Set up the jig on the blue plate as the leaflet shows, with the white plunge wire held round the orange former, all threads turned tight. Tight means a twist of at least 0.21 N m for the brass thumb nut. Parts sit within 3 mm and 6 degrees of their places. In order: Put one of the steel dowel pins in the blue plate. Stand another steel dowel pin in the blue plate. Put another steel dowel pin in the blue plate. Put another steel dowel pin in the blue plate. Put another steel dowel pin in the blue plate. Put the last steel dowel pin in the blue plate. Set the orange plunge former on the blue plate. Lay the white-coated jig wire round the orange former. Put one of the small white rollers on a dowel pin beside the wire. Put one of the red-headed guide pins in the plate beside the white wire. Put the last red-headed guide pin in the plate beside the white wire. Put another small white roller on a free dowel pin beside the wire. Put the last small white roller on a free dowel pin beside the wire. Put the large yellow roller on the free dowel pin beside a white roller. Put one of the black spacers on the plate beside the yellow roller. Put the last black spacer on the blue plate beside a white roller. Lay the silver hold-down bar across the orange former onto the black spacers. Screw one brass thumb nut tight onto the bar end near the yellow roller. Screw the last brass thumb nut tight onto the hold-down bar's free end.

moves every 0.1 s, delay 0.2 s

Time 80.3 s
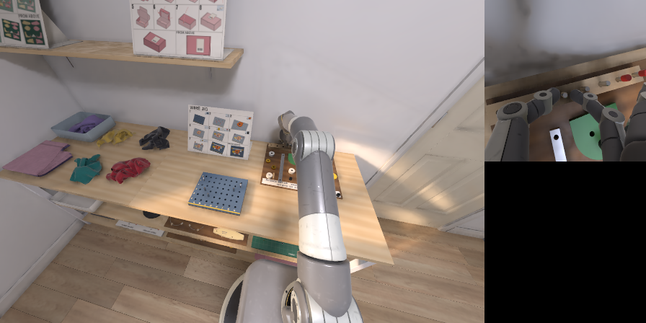C546 R580674457530588537586492449012t500481676i530622659m500516678r470622659e552578339

Rt500504501m500494500
Rt500501500m500497499
Rt500504498i500500499m500492496r500500499
Rt500508496i500496503m500486493r500496503
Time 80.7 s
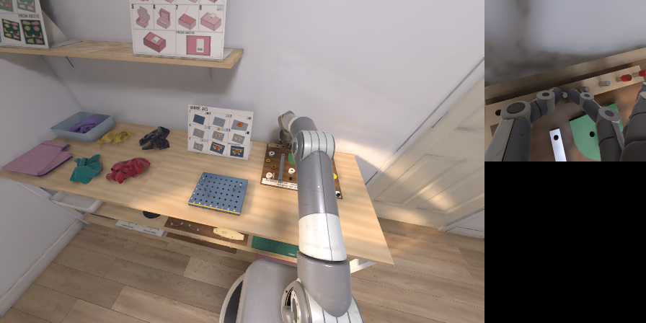C546 R580674457530588537586492449007t500483677i530622659m500513679r470622660e552578339

Rt500509496i500493506r500493506
Rt500510496i500494505m500486494r500494505
R500497500i500495503r500495503
R500486500i500495503r500496503
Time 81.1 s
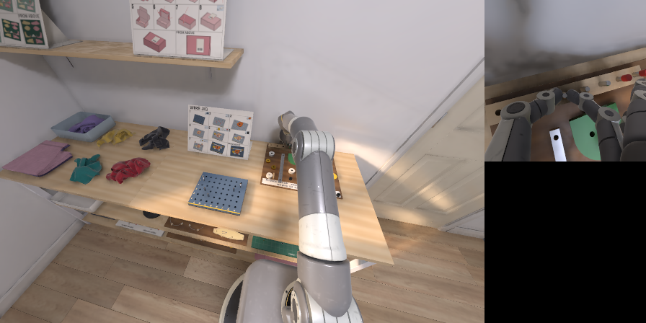C546 R580674456530588537586492449004t500484676i530613667m500511678r470613667e552578339

R498473499500499500500r500498501
R489469492500494500500
R479474484500489500500
R470483476500484500500i500505497r500496502
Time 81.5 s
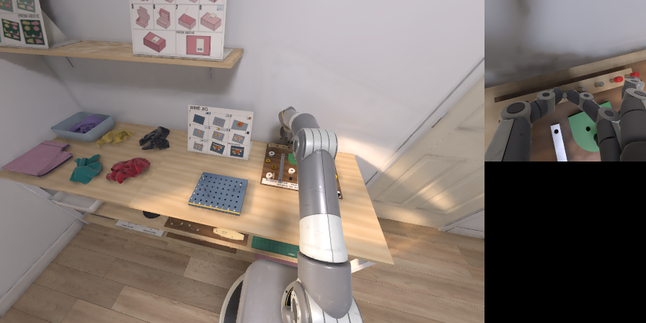C546 R578665455529588538588492453004t500484676i530603673m500512678r470608670e552571335

R463492471500480500500r500494503
R460498469499478500500r500494504
R458500468499478501500r500494503e510473475
R458501468499478501500e512477477
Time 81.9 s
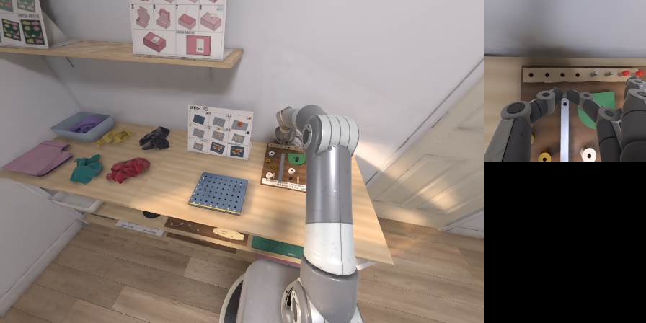C546 R563660444517588545598491480004t500484676i530607671m500512678r470603673e552555324

R459501469500477501500e511481479
R458501469500477501500r500497501e512485481
R458501469499478500500e514488483
R458500469499478500500r500496501e515491486
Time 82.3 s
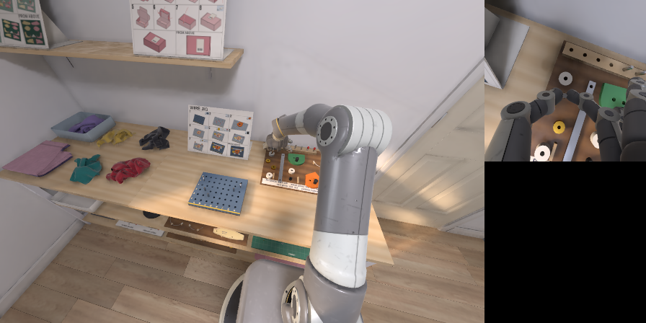C546 R541660428499588548598491518004t500484676i530608670m500512678r470597675e556546314

R458501469499477501500e516493488
R459501470499477501500
R459501470499477501500
R458501470499477501500
